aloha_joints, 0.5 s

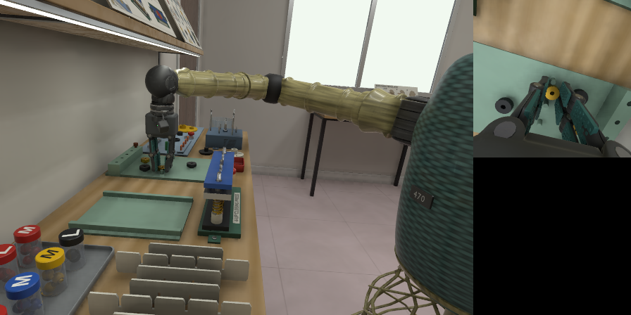R joints 97 54 87 100 -86 -91 -40, 764 -304 33, 0 0 -100, 100 -7 0, 23. Torso joints 446. Base. Camera 616 493 315, -8 -95 -30, -100 6 7
[1.687, 0.944, 1.514, 1.744, -1.502, -1.597, -0.698, 0.20, 0.446, 0.000, 0.000, 0.000]

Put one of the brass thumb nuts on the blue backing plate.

[1.728, 0.964, 1.516, 1.814, -1.511, -1.591, -0.649, 0.16, 0.446, 0.000, 0.000, 0.000]
